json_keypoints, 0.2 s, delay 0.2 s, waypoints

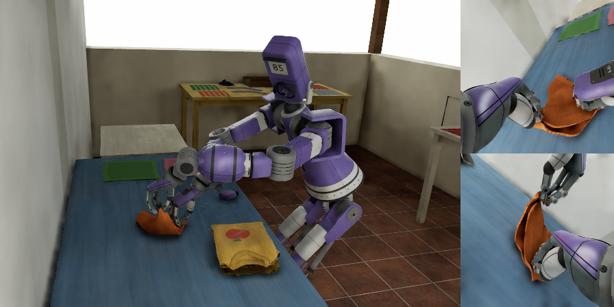R 588 181 817, 8 2 -100, 98 17 9, 0, tips 15 49 119, 21 55 124, 4 55 123, -12 55 122. L 668 267 923, 0 0 -100, -76 65 0, 0, tips 15 -43 122, 21 -57 125, 4 -59 125, -12 -54 122. Base. Camera 820 1525 1560, -27 -91 -32, -96 27 5
{"right": {"points": [577.5, 178.7, 936.2, 577.7, 179.0, 815.7, 597.4, 182.3, 817.5], "thumb": [15.0, 48.6, 119.4], "index": [21.1, 55.4, 123.5], "middle": [3.9, 55.5, 122.8], "ring": [-12.3, 55.3, 121.6]}, "left": {"points": [667.9, 267.2, 1043.1, 660.2, 273.5, 923.1, 675.7, 260.4, 923.1], "thumb": [15.3, -42.5, 122.0], "index": [21.3, -57.0, 124.7], "middle": [3.8, -58.6, 125.0], "ring": [-12.5, -53.7, 121.9]}, "base": [0.0, 0.0, 0.000]}

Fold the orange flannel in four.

{"right": {"points": [577.1, 178.4, 931.9, 576.7, 178.4, 811.4, 596.3, 181.8, 813.0], "thumb": [18.2, 64.2, 112.9], "index": [19.7, 42.2, 119.1], "middle": [4.5, 50.4, 122.0], "ring": [-12.2, 52.4, 121.6]}, "left": {"points": [669.3, 266.3, 1043.4, 660.6, 273.4, 923.5, 675.7, 260.4, 923.3], "thumb": [17.8, -62.8, 112.2], "index": [20.0, -44.3, 119.1], "middle": [4.2, -51.9, 121.4], "ring": [-12.5, -53.6, 121.9]}, "base": [0.3, 0.4, 0.000]}
